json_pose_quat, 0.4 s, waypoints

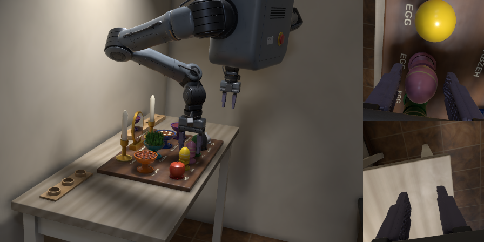R 279 -481 115, 0 0 -100, -97 -26 0, 38. L 163 67 72, 0 0 -100, 97 25 0, 59. Base. Camera -578 1336 634, 50 -81 -30, -84 -54 7
{"right": {"position": [0.279, -0.481, 0.115], "rotation": [0.000, -0.794, 0.608, 0.000], "gripper": 0.038}, "left": {"position": [0.163, 0.067, 0.072], "rotation": [0.001, -0.611, -0.792, -0.002], "gripper": 0.059}, "base": [0.000, 0.000, 0.000]}

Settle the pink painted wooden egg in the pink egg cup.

{"left": {"rotation": [0.000, -0.611, -0.792, -0.002], "gripper": 0.054}}
